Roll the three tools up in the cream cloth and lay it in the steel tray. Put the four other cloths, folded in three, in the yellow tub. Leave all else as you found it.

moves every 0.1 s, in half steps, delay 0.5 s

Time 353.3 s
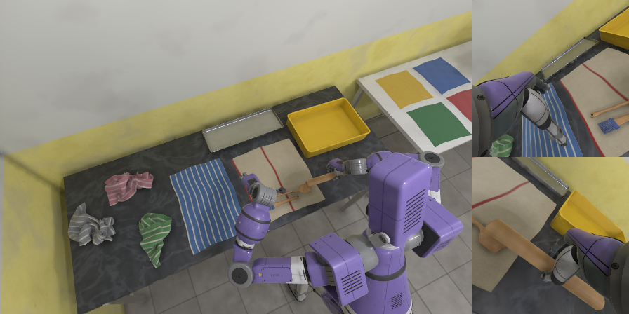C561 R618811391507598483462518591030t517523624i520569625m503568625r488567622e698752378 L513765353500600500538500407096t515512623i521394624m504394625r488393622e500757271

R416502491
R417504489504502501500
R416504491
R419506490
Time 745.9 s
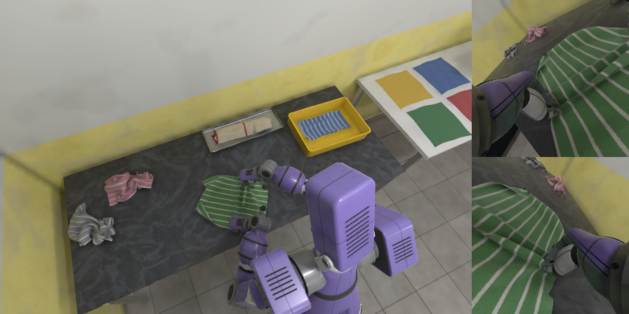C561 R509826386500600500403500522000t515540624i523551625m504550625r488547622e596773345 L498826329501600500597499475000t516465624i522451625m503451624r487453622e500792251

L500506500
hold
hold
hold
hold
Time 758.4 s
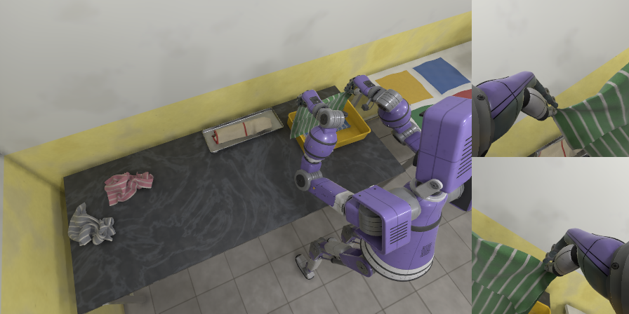C561 R631724461483587547471450582000t515542624i524552626m504551626r488547622e699749418 L576724442483587547529550418000t515461624i524450626m503452624r487453622e580759365

B504472500
B503474500
B503476500
B503478500
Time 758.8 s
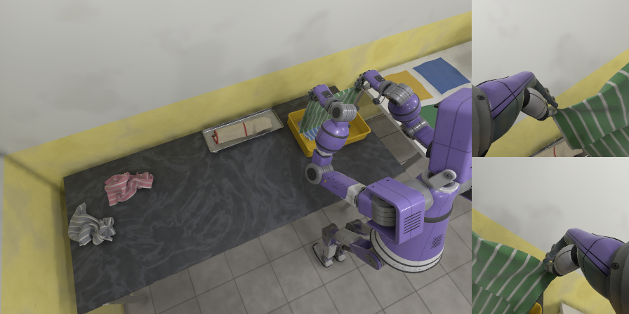C561 R643724469483587547471451582000t515542624i524552626m504551626r488547622e711749426 L589724449483587547529550418000t515461624i524450626m503452624r487453622e592759372

B503480500
B503483500
B502485500
B501487500
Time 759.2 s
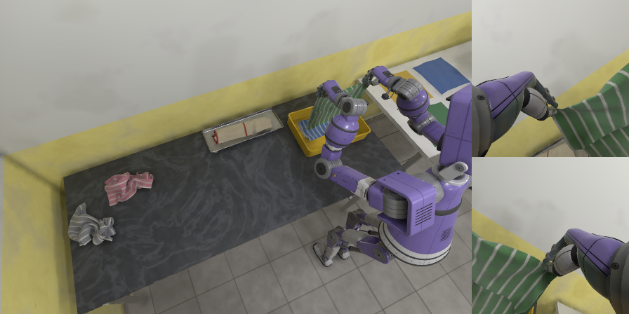C561 R653724475483587547471451582000t515542624i524552626m504551626r488547622e721749431 L599724455482587547529550418000t515461624i524450626m503452624r487453622e602759378

B501489500
B501492500
B501494500
hold
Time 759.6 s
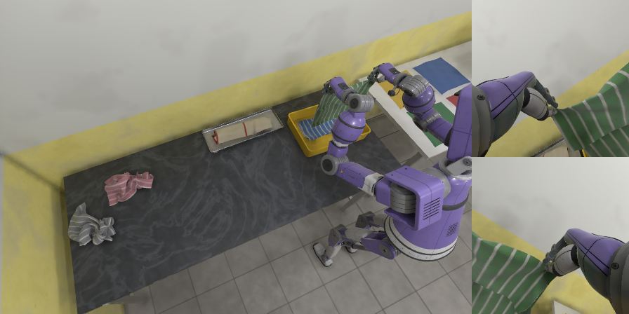C561 R661724479483587547471450582000t515542624i524552626m504551626r488547622e728749435 L606724460482587547529550418000t515461624i524450626m503452624r487453622e609759382

hold
hold
hold
hold
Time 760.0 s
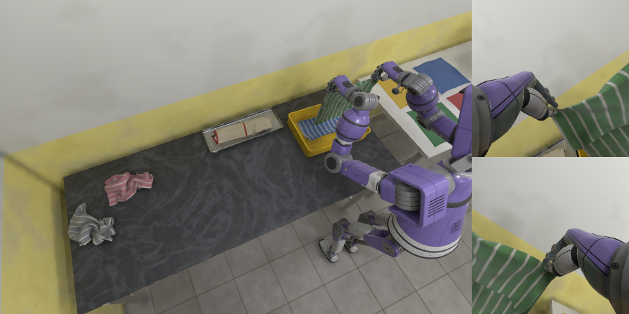C561 R664724481483587547471450582000t515542624i524552626m504551626r488547622e731749437 L610724462482587547529550419000t515461624i524450626m503452624r487453622e612759384

hold
hold
hold
hold
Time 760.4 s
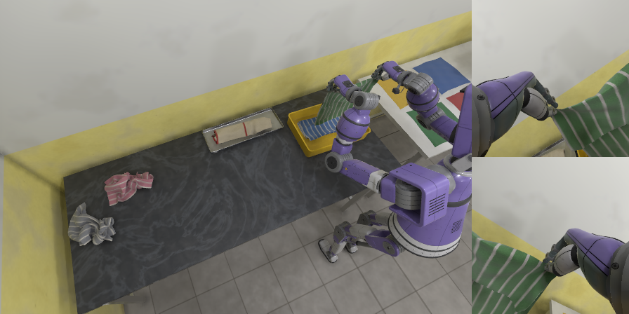C561 R664724481483587547471450582000t515542624i524552626m504551626r488547622e731749437 L610724462483587547529550419000t515461624i524450626m503452624r487453622e612759384

hold
hold
hold
hold
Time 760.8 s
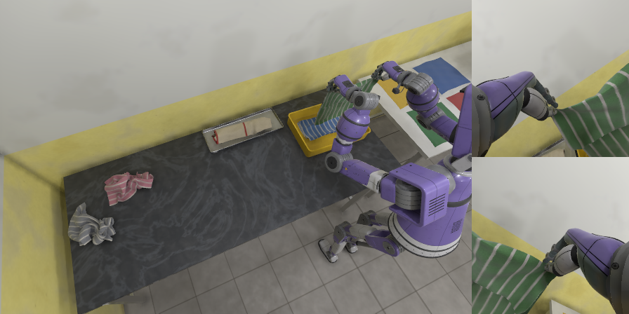C561 R664724481483587547471450582000t515542624i524552626m504551626r488547622e731749437 L610724462483587547529550419000t515461624i524450626m503452624r487453622e612759384

hold
R497502509 L497502509
R494506521 L493506521498500499500e488490498
R490512533498500499500 L489510532e478484496
R488516540 L484516539498500499500e485486499
R486520544498500499500 L482522545499500497500
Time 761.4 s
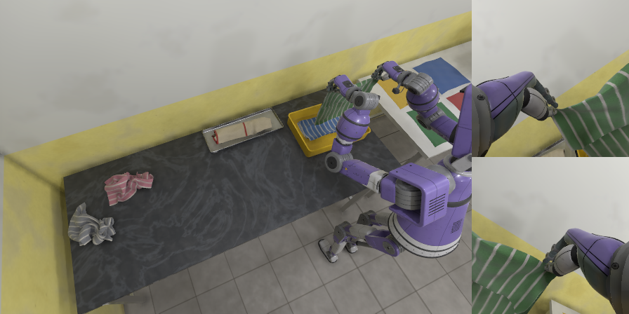C561 R664724481483587547471450582000t515542624i524552626m504551626r488547622e731749437 L610724462483587547529550419000t515461624i524450626m503452624r487453622e613759384

R486522546498500499500 L483522547499502497500
R486528546496500499500 L483528547496502499500
R486532544 L485530543
R487536542498500499500 L485534541498500499500
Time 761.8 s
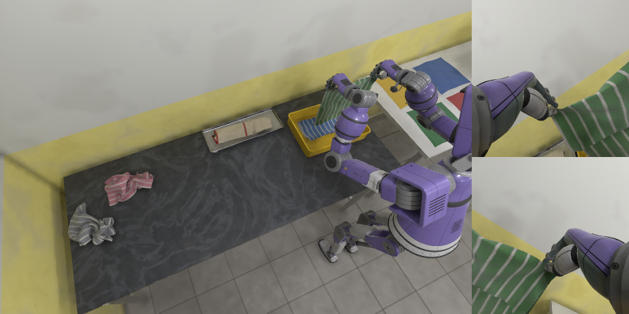C561 R663726486484587546471451582000t515542624i524552626m504551626r488547622e731749437 L609726467483587546530549418000t515461624i524450626m503452624r487453622e610757384

R488538540496500499500 L486538540496500499500e495494502
R487540538496500499500 L487540538496500499500e485488499
R486544533496500499500 L485544535496500499500e492492499
R488546528496500499500 L487544529497500497500
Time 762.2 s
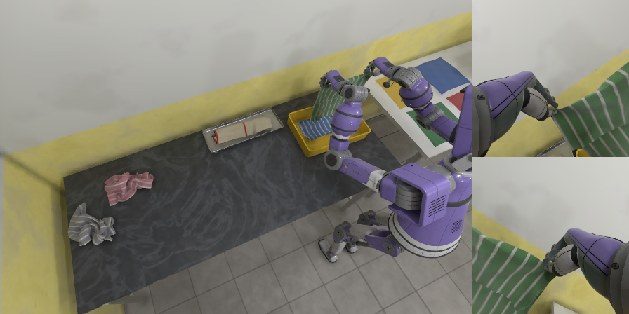C561 R660731496485589544470454584000t515542624i524552626m504551626r488547622e730749437 L605731477484589543530546416000t515461624i524450626m503452624r487453622e611755386

R492548523496500499500 L492548523496500499500
R498552512494500498500 L498554512494500498500
R503552497492500497500 L503552497492500497500
R507544479492500497500 L508544477492500497500
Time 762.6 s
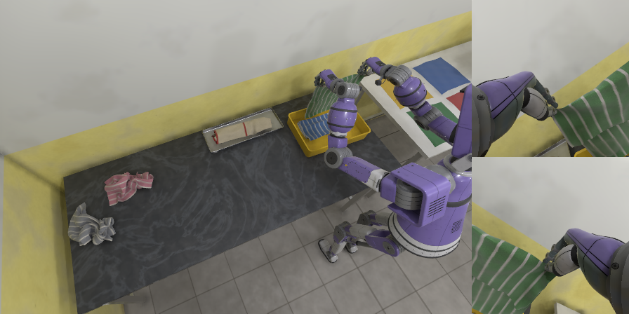C561 R657740505486590541470457585000t515542624i524552626m504551626r488547622e728750437 L602740485485590541530543415000t515461624i524450626m503452624r487453622e610753386

R513536464492500497500 L511536464492500497500
R515528457492500497500 L515530459492500497500
R518530455492500497500 L516530455492500497500
R515534459494500498500e526524488 L515532457494500498500
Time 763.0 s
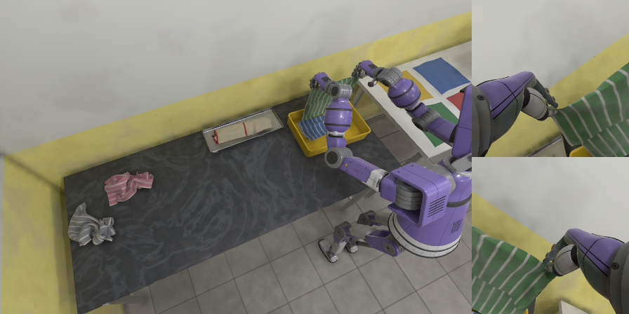C561 R656751508487592537469461587000t515542624i524552626m504551626r488547622e727753435 L601751489487592537531539413000t515461624i524450626m503452624r487453622e611756386

R514536460494500498500 L514536460494500498500
R513538462492500497500 L513538462492500497500
R513540464492500497500 L513540464492500497500
R513540464492500497500 L513540464494500498500
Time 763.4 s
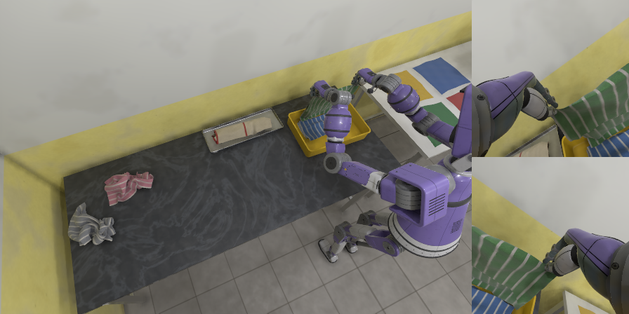C561 R659758500489594532468466588000t515542624i524552626m504551626r488547622e731759432 L604758481489594532531534411000t515461624i524450626m503452624r487453622e611763380

R515540463494500498500 L513540464494500498500
R513540462494500498500 L513540462492500497500
R513540464492500497500 L513540462491500497500
R515540465491500497500 L513540464491500497500
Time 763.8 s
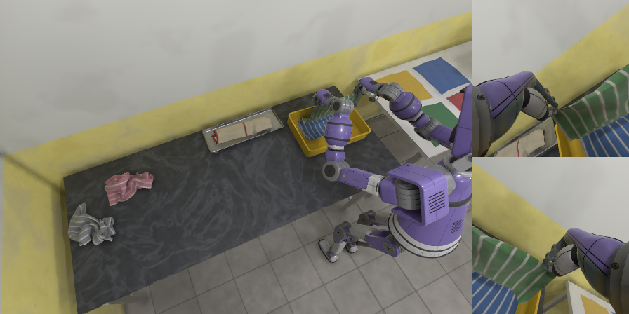C561 R662766492490595528468470590000t515542624i524552626m504551626r488547622e736764429 L607766472490595528532530410000t515461624i524450626m503452624r487453622e611769373

R515542463491500497500 L513542464491500497500
R513540464492500497500 L515540465492500497500
R513538464492500497500 L515540465492500497500
R512536466492500497500 L512536466492500497500
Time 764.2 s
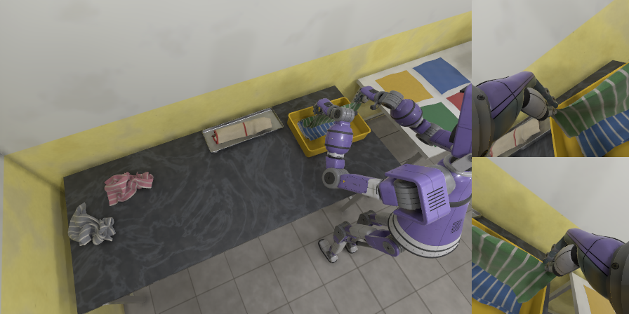C561 R665775484491597524468475591000t515542624i524552626m504551626r488547622e740770424 L609775464491597524532525409000t515461624i524450626m503452624r487453622e611774367

R510530472492500497500 L510530472492500497500e494508475
R507524479 L507524479e494506481
R505516487496500499500e508502496 L505516487496500499500e500506487
R503510492e506498502 L503510492
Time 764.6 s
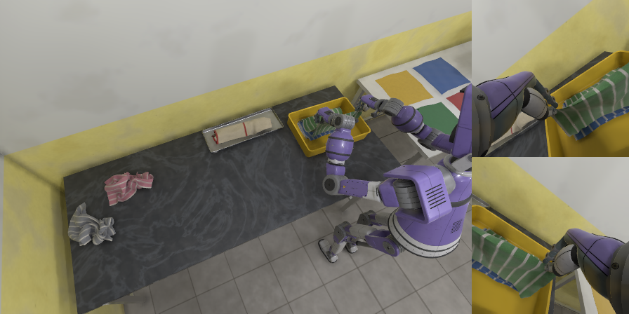C561 R668784476493598518467481592000t515542624i524552626m504551626r488547622e744774420 L612784456493598518533519408000t515461624i524450626m503452624r487453622e612779360

hold
hold
hold
hold
